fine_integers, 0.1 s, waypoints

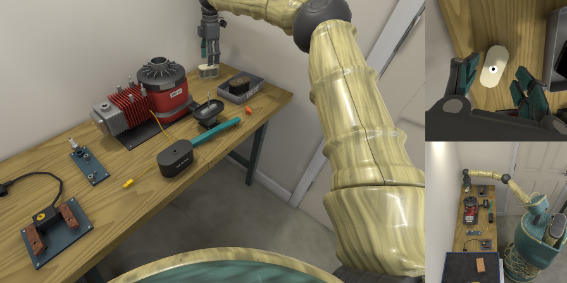R 1003 -276 91, -1 1 -100, -100 -9 1, 68. Base. Camera 128 -23 502, 66 -20 -72, -29 -96 0
100341,-27649,9080,23221,-21121,-179,6783,0,0,0

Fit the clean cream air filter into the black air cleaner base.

101486,-27213,8801,23219,-21185,-27,6783,6,0,-7
